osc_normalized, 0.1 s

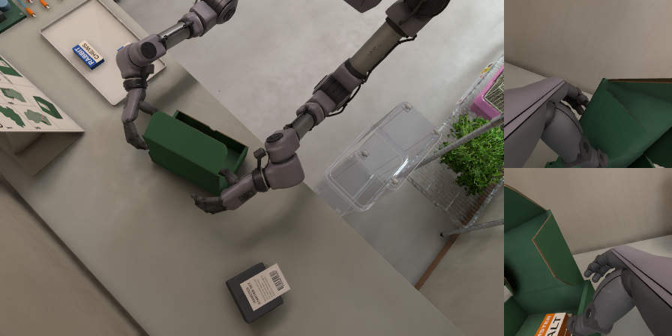R 648 -126 944, 5 88 -48, 100 0 9, 68, tips 18 5 124, 24 88 125, 5 89 125, -14 88 122, -36 87 110. L 676 81 1000, 21 -84 -50, -97 -23 -2, 70, tips 15 -3 124, 24 -88 126, 5 -88 125, -14 -88 122, -36 -86 110. Base. Camera 874 239 1961, -31 -9 -95, -62 77 13

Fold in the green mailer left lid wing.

[0.000, 0.000, 0.000, 0.000, 0.000, 0.000, -0.52, 0.000, 0.000, 0.000, 0.000, 0.000, 0.000, 0.000, 0.000, 0.000, 0.000, 0.000, 0.000, 0.000, 0.000, 0.000, 0.060, -0.006, -0.005, -0.001, 0.007, -0.010, -0.43, 0.000, 0.000, 0.000, 0.000, 0.000, 0.000, 0.000, 0.000, 0.000, 0.000, 0.000, 0.000, 0.000, 0.000, 0.000, 0.000, 0.000, 0.000]
